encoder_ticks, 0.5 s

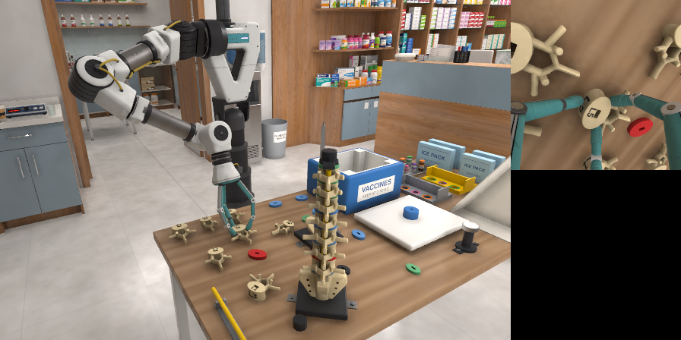R joints 69 64 -123 128 17 -58 96, 444 -255 22, 39 -1 -92, 92 -3 39, 41, tips 0 -26 199, 23 14 199, -23 14 199. Torso joints 408. Base. Camera 1234 -706 566, -78 51 -36, 56 83 -3
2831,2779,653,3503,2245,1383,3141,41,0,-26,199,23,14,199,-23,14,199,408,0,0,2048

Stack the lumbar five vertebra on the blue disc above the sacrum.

2918,2817,668,3569,2346,1345,3077,26,0,-20,198,15,9,197,-15,9,198,407,0,0,2048
